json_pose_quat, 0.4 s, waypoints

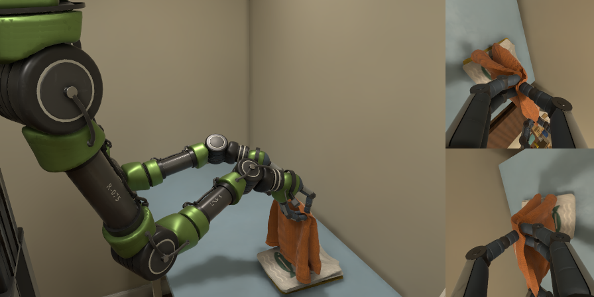R 669 24 1077, 54 0 -84, -84 11 -54, 2, tips 0 -9 141, 12 9 145, -12 11 145. L 665 180 1077, 55 -28 -79, 70 -37 62, 0, tips 0 7 141, 12 -8 144, -12 -8 144. Base. Camera 132 -795 1693, 31 86 -39, 94 -35 -3
{"right": {"position": [0.669, 0.024, 1.077], "rotation": [0.209, -0.641, 0.714, -0.190], "gripper": 0.002, "thumb": [0.000, -0.009, 0.141], "index": [0.012, 0.009, 0.145], "middle": [-0.012, 0.011, 0.145]}, "left": {"position": [0.665, 0.180, 1.077], "rotation": [0.278, 0.809, 0.488, 0.170], "gripper": 0.000, "thumb": [0.000, 0.007, 0.141], "index": [0.012, -0.008, 0.144], "middle": [-0.012, -0.008, 0.144]}, "base": [0.000, 0.000, 0.000]}

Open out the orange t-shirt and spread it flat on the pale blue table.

{"right": {"position": [0.669, 0.023, 1.077], "rotation": [0.210, -0.641, 0.714, -0.190], "gripper": 0.000, "thumb": [0.000, 0.009, 0.132], "index": [0.012, -0.008, 0.137], "middle": [-0.012, -0.006, 0.137]}, "left": {"position": [0.665, 0.180, 1.078], "rotation": [0.279, 0.809, 0.488, 0.171], "gripper": 0.001, "thumb": [0.000, -0.011, 0.131], "index": [0.012, 0.008, 0.137], "middle": [-0.012, 0.007, 0.137]}}
